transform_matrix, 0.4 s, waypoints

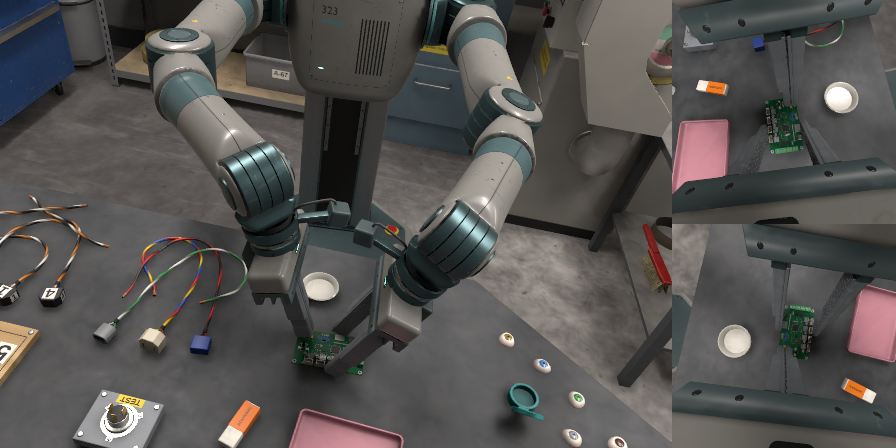R 796 -15 26, 1 26 -96, 100 -6 0, 0. L 818 40 17, -3 -43 -90, -100 6 0, 59. Camera 1277 13 648, -75 0 -66, -8 99 10
right matrix: 0.055 0.998 0.012 0.796 0.963 -0.056 0.263 -0.015 0.264 -0.003 -0.965 0.026; gripper: 0.000
left matrix: -0.052 -0.998 -0.026 0.818 -0.903 0.058 -0.425 0.040 0.426 0.001 -0.905 0.017; gripper: 0.059

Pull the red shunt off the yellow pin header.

right matrix: 0.055 0.998 0.012 0.797 0.963 -0.056 0.263 -0.014 0.264 -0.003 -0.965 0.031
left matrix: -0.050 -0.998 -0.027 0.818 -0.904 0.057 -0.424 0.040 0.425 0.003 -0.905 0.015; gripper: 0.049
